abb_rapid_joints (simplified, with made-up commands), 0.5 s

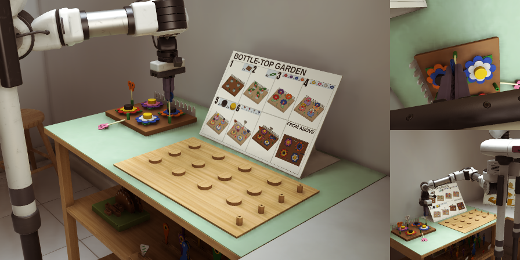R joints 41 95 -105 89 -86 75 -30, 800 22 121, 1 -1 -100, -98 22 -2, 3. Torso joints 678. Base. Camera -360 -993 601, 73 57 -37, 61 -79 0
MoveAbsJ [40.7,95.1,-104.7,89.5,-85.6,75.3,-29.7], v10, fine, tool0;
g_MoveTo 2.8;
Set_torso [678.2];
Set_base [0.0,0.0,0.0];

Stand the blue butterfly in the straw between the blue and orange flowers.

MoveAbsJ [40.4,94.2,-105.7,89.1,-86.5,74.4,-29.5], v30, fine, tool0;
g_MoveTo 0.0;
Set_base [-0.1,-0.1,0.0];
